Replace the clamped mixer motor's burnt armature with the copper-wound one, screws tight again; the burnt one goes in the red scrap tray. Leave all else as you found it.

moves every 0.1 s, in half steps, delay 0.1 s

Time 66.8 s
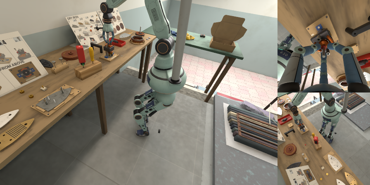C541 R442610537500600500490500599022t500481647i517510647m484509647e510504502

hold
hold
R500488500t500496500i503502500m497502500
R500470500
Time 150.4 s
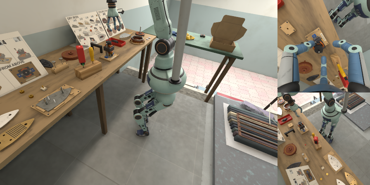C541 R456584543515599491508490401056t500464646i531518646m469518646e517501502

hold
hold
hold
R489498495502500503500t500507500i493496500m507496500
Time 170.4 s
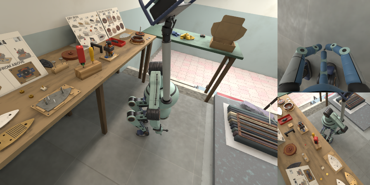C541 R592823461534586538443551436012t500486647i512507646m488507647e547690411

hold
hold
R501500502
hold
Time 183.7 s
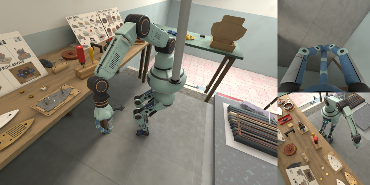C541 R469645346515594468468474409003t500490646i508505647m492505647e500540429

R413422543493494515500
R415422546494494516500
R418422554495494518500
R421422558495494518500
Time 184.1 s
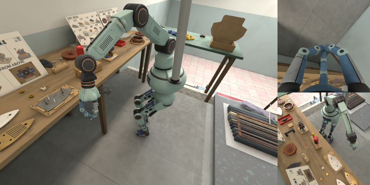C541 R452630355507593464475467409003t500490646i508505647m491504646e497533437

R424424562497494517500
R426426566500494517500i497500498m504500499
R429428569500494517500
R430428575501494519500
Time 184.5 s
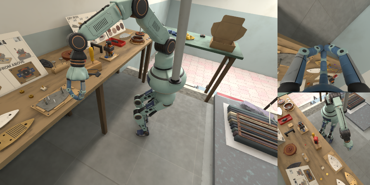C541 R434613368497593462484462409003t500490646i508505647m491505646e496525447

R434428580501494519500
R437430585503494518500
R441434587505496518500
R445434589505496518500
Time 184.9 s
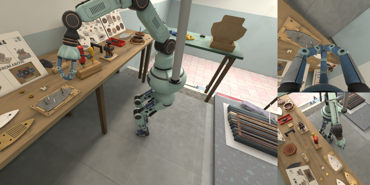C541 R418595388485591462495461408003t500490646i508505646m492505647e498517460

R450434593507496517500
R454438598509496516500
R459442602509496516500
R463446604510496515500
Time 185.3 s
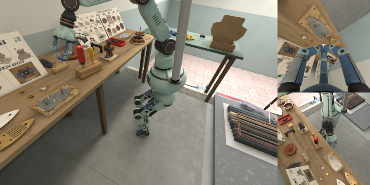C541 R408583406475591466502465406003t500490646i508505646m492505647e500513467

R469448607512496514500
R474452610514496513500
R483460616514496510500
R492466618516496506500i496499499
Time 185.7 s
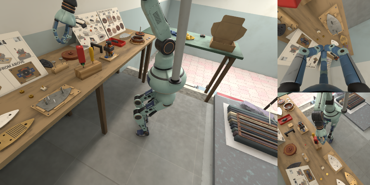C541 R400571430467590472508473404003t500490646i508505646m492505647e503508476

R501474621517496503500m503499499
R509482622517496500500
R519488623516498499500
R523492611516498499500
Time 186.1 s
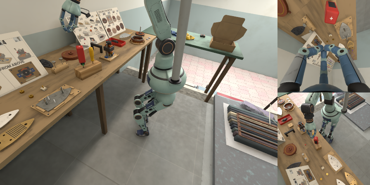C541 R400565457465592481512485402003t500490646i508505647m491505647e508505483

R516496569510498498500m504499498
R505500521
hold
hold
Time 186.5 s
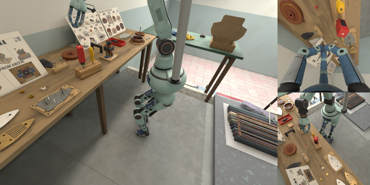C541 R404564473466593487514491401003t500490646i508505647m492505647e512502487

hold
hold
R515504550508500497500i497500498
R532506599514498493500
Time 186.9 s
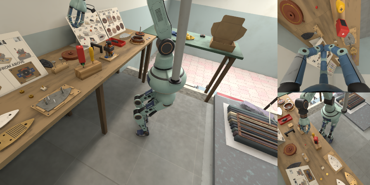C541 R405565477467594490513494401003t500490646i508504647m492505647e512502488

R544510620513496491500
R547516616513498491500
R547524613515498490500
R551530608514498488500
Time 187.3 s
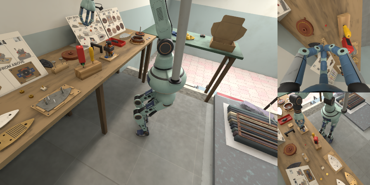C541 R414567500473596497515501401003t500490646i508505646m492504647e516500491

R559540603511498485500i496500499
R565546594507500483500
R573550588506500481500
R579554579504500481500m504500499
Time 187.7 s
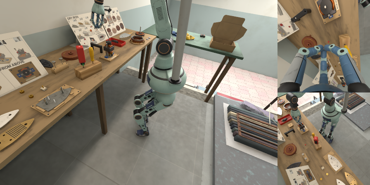C541 R427576522484599503517506402003t500490646i508505647m492504647e519499494

R586554572504500481500
R591554568501500480500
R595550563499500481500
R596548565499500481500
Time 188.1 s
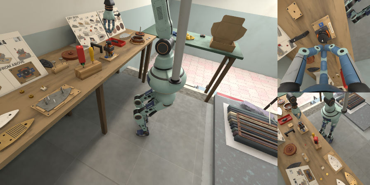C541 R450590539499600503518503402003t500490646i508505647m492505647e523498497

R589540572500496486500
R577538583499494491500m503499498
R549562578492498496500
R525592568486504497500
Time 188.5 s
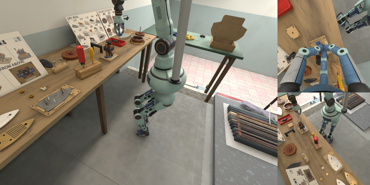C541 R466600555506600499520498402003t500490646i508505647m492505647e521499504

R506612554483506500500
R498616543482508503500
R496606532486510505500
R494592526491510504500
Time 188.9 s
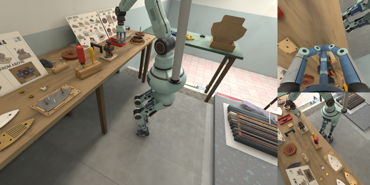C541 R467621564505599487516486402003t500490646i508505647m492505647e511507517

R494574516495506503500
R497558507
R499546503
R499538506
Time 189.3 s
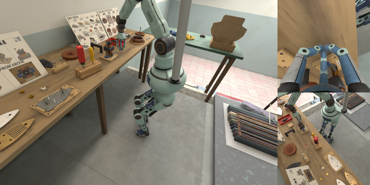C541 R466637567503599483512483402003t500490646i508505647m492505647e505516526

R498526508
R500514510m504500498
hold
Ri496500498
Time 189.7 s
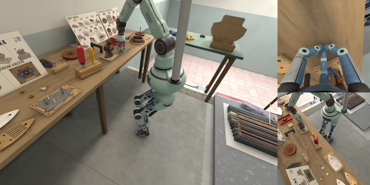C541 R466642569503599484512483402003t500490646i508505647m492505646e502519530

hold
hold
hold
R498502504498500501500
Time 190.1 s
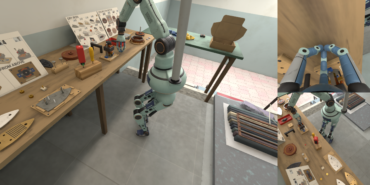C541 R466642569502599484512484402003t500490646i508505646m492505646e502519529

R496504508
R497504509m503499499
R497504509
R497504509
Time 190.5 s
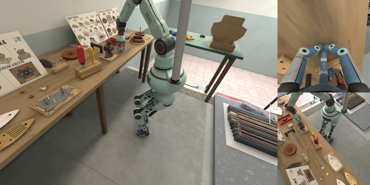C541 R465642571502599483512483402003t500490646i508505646m492505646e502520531

R498504508497500499500
hold
Ri497500499m504499499
hold
